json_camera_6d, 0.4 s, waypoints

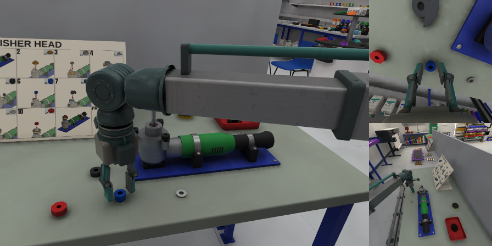R -138 140 545, -7 90 44, 79 -22 57, 36. Base. Camera 403, 7 -90 -44
{"arm": {"position": [-0.138, 0.140, 0.545], "rotation": [-0.608, -0.385, 0.694, 0.791, -0.223, 0.570], "gripper": 0.036}, "base": [0.000, 0.000, 0.000]}

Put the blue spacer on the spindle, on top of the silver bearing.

{"arm": {"position": [-0.138, 0.147, 0.549], "rotation": [-0.608, -0.386, 0.694, 0.791, -0.222, 0.570], "gripper": 0.036}, "base": [0.000, 0.000, 0.000]}
